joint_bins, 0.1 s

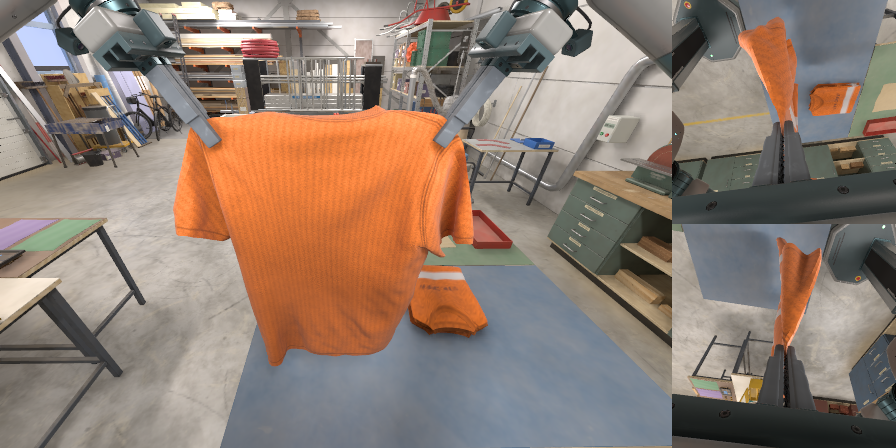R joints 115 40 -71 83 126 -101 -31, 575 -173 1580, 0 50 -87, -100 -1 0, 3. L joints 118 43 -77 83 129 -100 -34, 572 201 1581, 0 -50 -87, 100 1 -1, 3. Torso joints 931. Base. Head 0 31. Camera 147 0 1678, 85 0 -53, 0 -100 0

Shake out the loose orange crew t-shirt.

128 128 128 128 128 128 128 7 128 128 128 128 128 128 128 0 128 128 128 128 128 128
